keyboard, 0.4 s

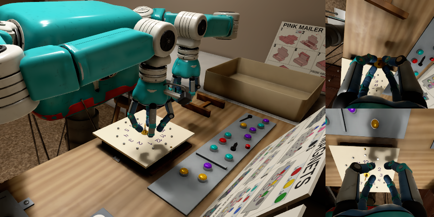R -12 319 521, -1 100 0, -99 -1 -13, 31, tips 0 -22 123, 22 0 123, 0 22 123, -22 0 123. L 84 320 704, 1 100 0, 91 -1 41, 21, tips 0 16 123, 17 0 123, 0 -18 123, -17 0 123. Base. Camera 419, 3 46 89, 100 -6 0

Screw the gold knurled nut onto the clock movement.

R> d21 f1 s92 i1 L> a65 f1 s65 x15 ring 1 0 0
